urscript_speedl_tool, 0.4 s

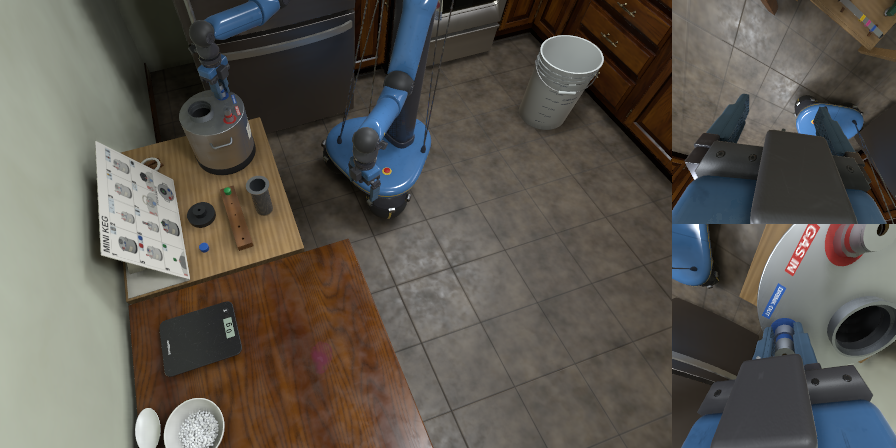R -420 1021 1174, 1 100 1, -49 1 -87, 28. L 62 1158 861, 0 100 0, -61 0 79, 94. Base. Camera 1250, -2 85 53, 100 3 0

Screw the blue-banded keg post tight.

speedl(in_tool([0.000, 0.002, 0.000, 0.00, -0.01, 2.04]), a=5) # right
rq_move(255) # right
speedl(in_tool([0.000, 0.000, 0.000, 0.00, 0.00, 0.00]), a=5) # left
rq_move(0) # left
set_base([0.000, 0.000, 0.000])
